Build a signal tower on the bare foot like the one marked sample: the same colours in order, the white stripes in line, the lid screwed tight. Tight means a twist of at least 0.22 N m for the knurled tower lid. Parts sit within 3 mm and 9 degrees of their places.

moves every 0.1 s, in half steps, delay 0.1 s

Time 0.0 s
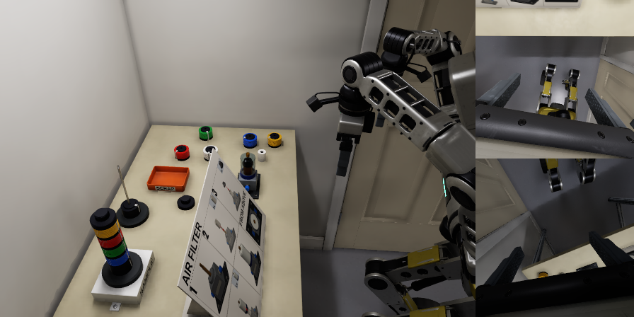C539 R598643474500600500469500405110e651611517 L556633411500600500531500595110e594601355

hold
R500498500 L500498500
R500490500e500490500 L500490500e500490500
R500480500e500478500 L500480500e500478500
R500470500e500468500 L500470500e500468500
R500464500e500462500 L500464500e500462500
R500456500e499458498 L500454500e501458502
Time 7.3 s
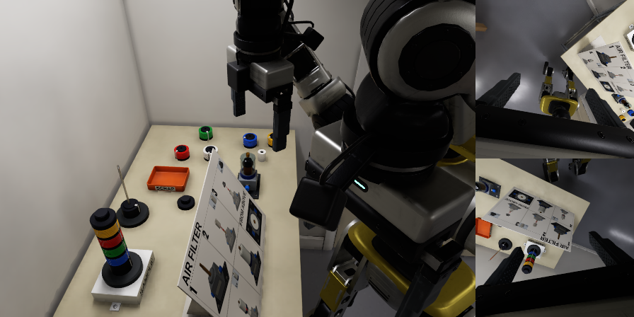C539 R504585371500600500551500414110e507553440 L524575298500600500449500586110e592542291

hold
hold
L497502497
hold
hold
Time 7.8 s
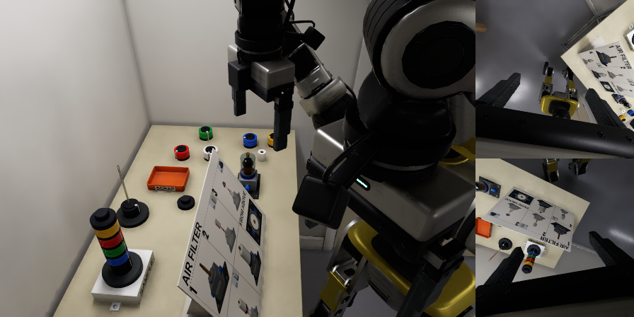C539 R505585372500600500551500414110e507553440 L525574299500600500449500586110e593542291

hold
hold
R485480486496502499494
R472458471491504497485
R457442459488506495500
R449434451484508497494e499486452
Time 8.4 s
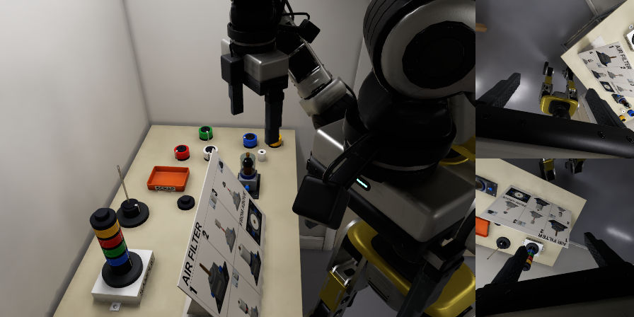C539 R501580369501600497550496413095e506552437 L525574299500600500449500586110e593542291

R443438453484512495500e500488449
R443450460483514493497e495494451
R441466467485518492500
R438478472484522490500
R436492477484526488500
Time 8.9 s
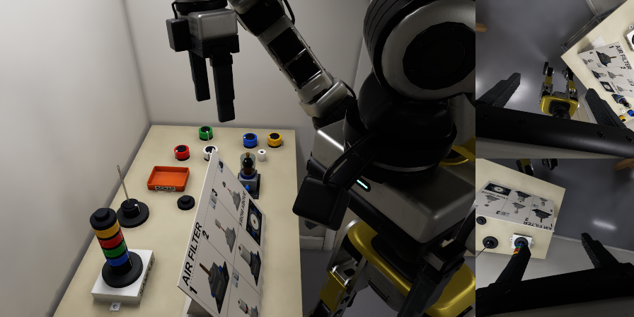C539 R486565357506598482539481410086e505550424 L525574299500600500449500586110e593542291

R434504485484528488500
R437516493486530488500
R439526501488530489500
R442536510492532488500
R444544516494532487500e484520528
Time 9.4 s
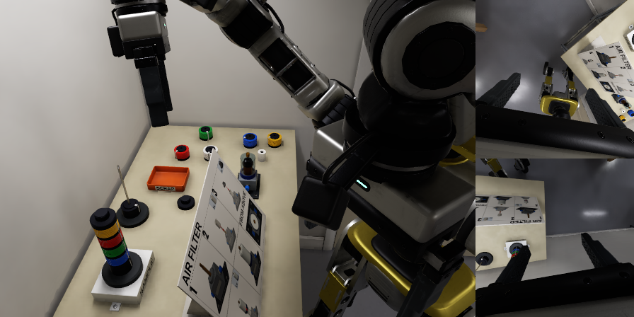C539 R469567354511594466511465407086e498555421 L525574299500600500449500586110e593542291

R449554523496532489500
R450560529498534488500
R452562534498534488500
R455562536498532488500
R458562539500532487500
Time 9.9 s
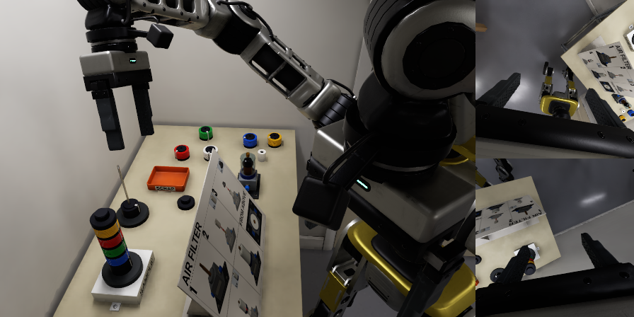C539 R455582360510591460477463410086e493562431 L525574299500600500449500586110e593542291

R463564541503532489500e496524539
R469564546503532491500e497526543
R472562551504532492500e494536546
R475562554506530492500e496538545
R479562557508530491500e497540543
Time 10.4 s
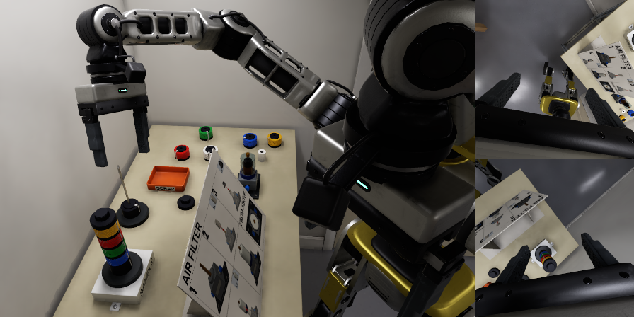C539 R445600372506591459447468421086e491571442 L525574299500600500449500586110e593542291

R484562562508530491500e502538546
R487562565509528489500e505536542
R489560564509528489500e504540539
R492562566510528491500e507540540
R494562567510528491500e511538541
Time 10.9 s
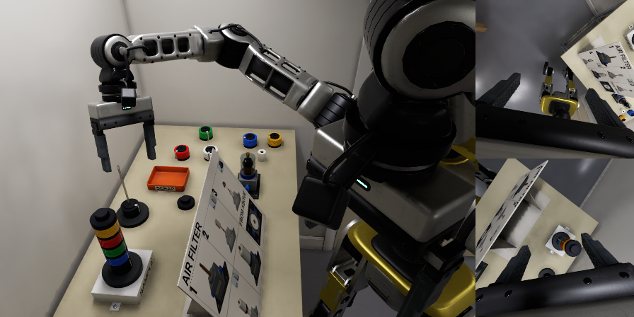C539 R440617389504593464425480438086e492582454 L525574299500600500449500586110e592542291

R497562570510528491500e513542540
R502562573512528492500e517544541
R505560574512528492500e521538539
R509558575512526492500
R513558578513526494500
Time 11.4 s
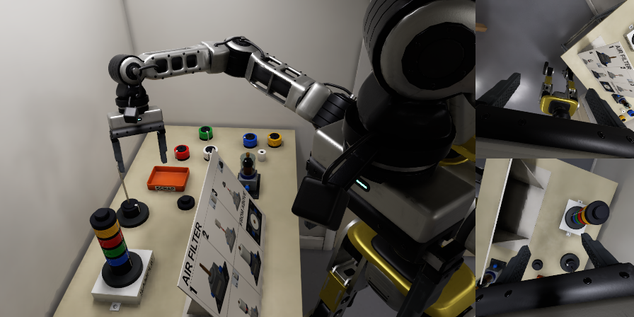C539 R440634409503596472409492459086e496593466 L525574299500600500449500586110e593542291

R516558581515526493500
R521558584517526493500
R525558584516526491500
R528558588516526491500
R531556589518526492500
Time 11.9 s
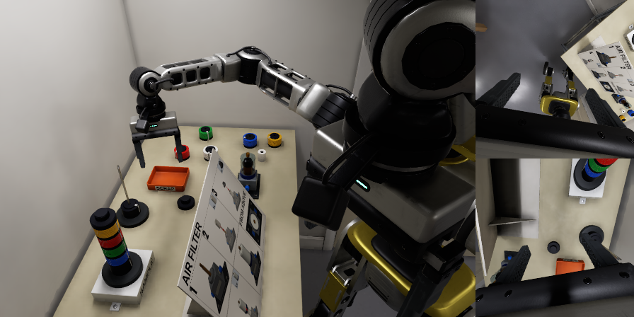C539 R445650431505599485402502483086e504604476 L525574299500600500449500586110e593542291

R533556588518528492500
R535554588518528492500
R537550589518526492500
R539546588518526492500
R542544590521526493500
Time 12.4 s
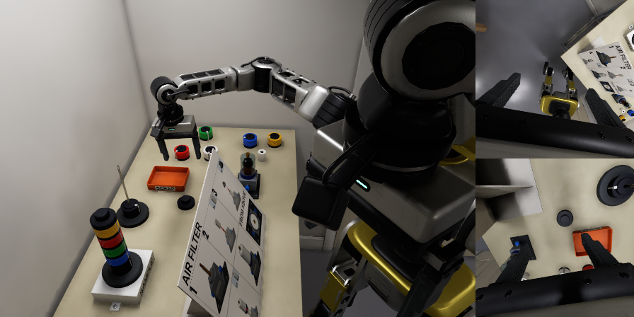C539 R453664453510599498401510507086e515614483 L525574299500600500449500586110e593542291

R545544588521526493500e539510517
R547542588521526493500e541502516
R547538588521526493500e538506513
R549534587521526493500e537508511
R554532588523524493500e539506510
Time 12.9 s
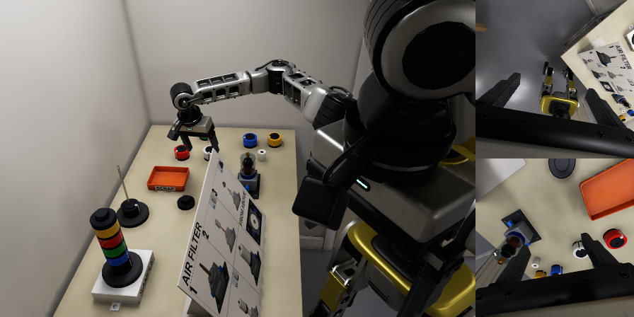C539 R466677480519597514408512536086e526618487 L525574299500600500449500586110e593542291

R557530587525524494500e537506509
R559528586525522494500e534504508
R560526588525522492500e527500506
R560524588524522490500e520498504
R561524585524522490500e518502503
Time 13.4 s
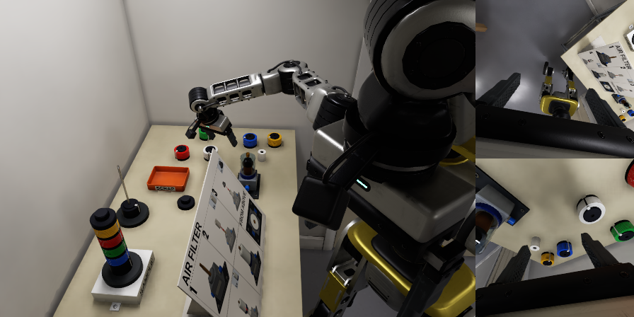C539 R482685505530590530419507558086e536619490 L525574299500600500449500586110e592542291

R561522585524520490500e513500502
R561522583522520489500e498500501
R552518569517516488500e496498499
R538514553514512491500e491500499
R520508529509506495500
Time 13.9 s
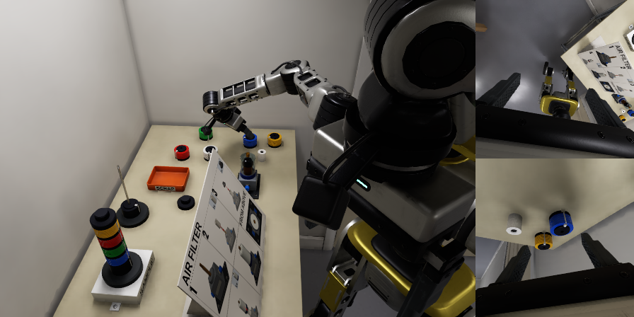C539 R498691527546579540432501574086e538619490 L525574299500600500449500586110e593542291

hold
hold
hold
R505528509
R509554520
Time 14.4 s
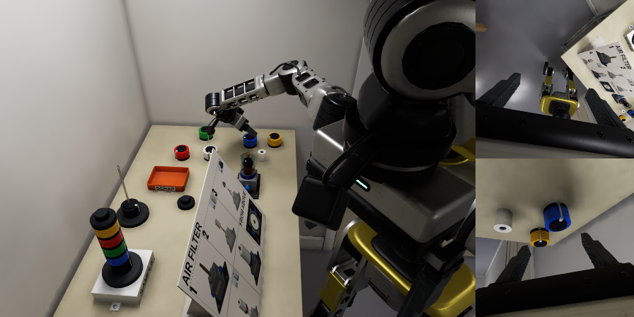C539 R501692531549577542434500576086e537619490 L525574299500600500449500586110e592542291

R509550522
R510536518e490520495
R511532515e512552492
R513532513e524570488
R514532512e519560488
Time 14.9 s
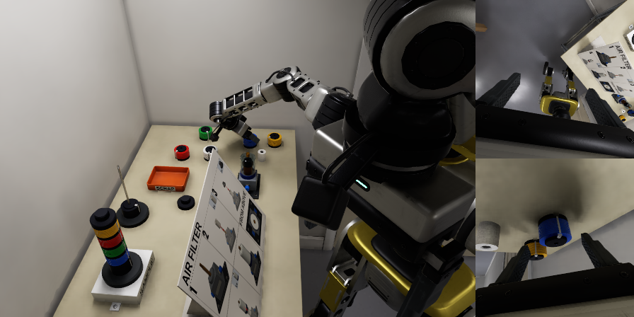C539 R503704536549576542435500576086e534626488 L525574299500600500449500586110e593542291

R512526511e511538490
R509518508e506526492
R506510504e504518494
Re503512497
R501502502
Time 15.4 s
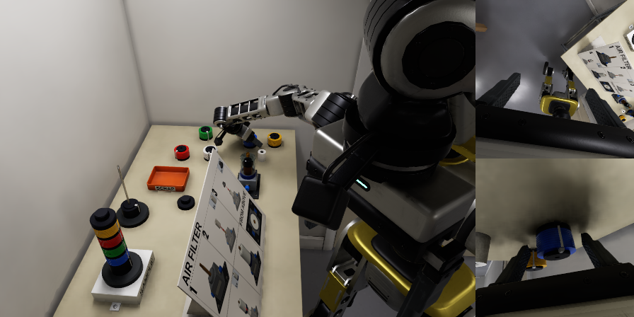C539 R506710538549577542434500576086e537636485 L525574299500600500449500586110e593542291

R500502500
hold
R500500500500500500460
R500500500500502500460
R500500500500500500460
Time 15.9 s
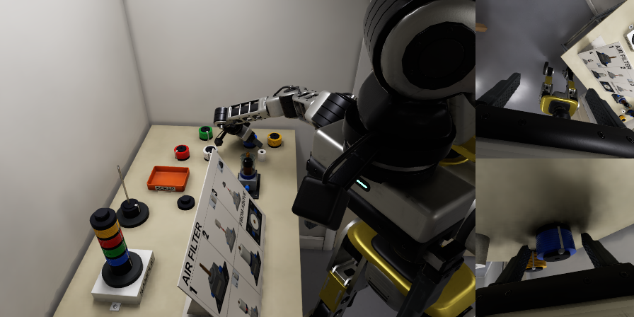C539 R506711539549577542434500576084e537637485 L525574299500600500449500586110e593542291

R500500500500500500460
R502500499500500500490
R500500500500500500490
R500500500500500500490
hold
hold
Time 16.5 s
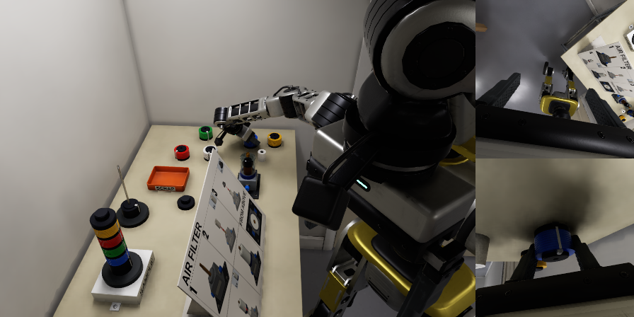C539 R506711539549577542435500576055e537637485 L525574299500600500449500586110e593542291

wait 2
R497480499500498500500
R493458498500494500500
R477442495500484500500e519474513
R461436491500474500500e516474512
R441436487500460500500e513466513
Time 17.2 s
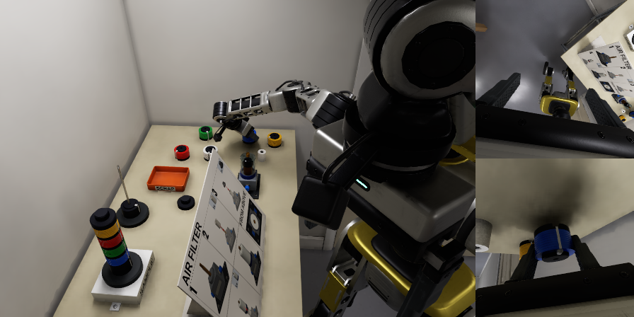C539 R504703538546577545430500571055e540633487 L525574299500600500449500586110e593542291

R425438482501448497500e507466510
R415442479501442497500e504472507
R413442478500440500500e502476506
R410442476500438500500e499480504
R411444472500438500500e501482504
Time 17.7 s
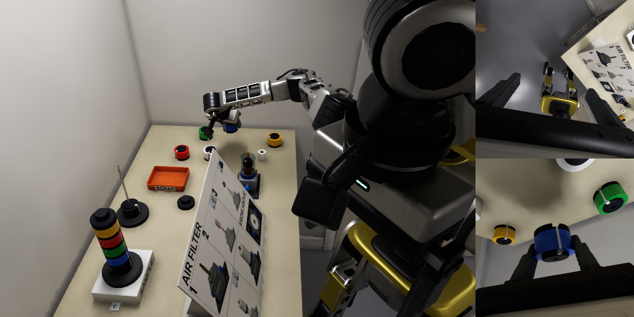C539 R484686533520576561405500530055e542625489 L525574299500600500449500586110e592542291

R416446468500440500500e503484503
R423450462500440500500e505488503
R431454455500440500500e511490503
R437456449500440500500e513496502
R443460441498438501500
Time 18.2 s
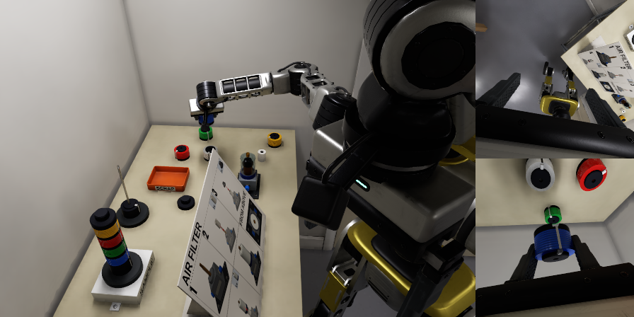C539 R462671523483576562404500473055e543621490 L525574299500600500449500586110e593542291

R449464432498438501500
R457468426500440500500e515498501
R463470419500440500500e515498501
R470474413500438500500e515496501
R478478406500438500500e517500501
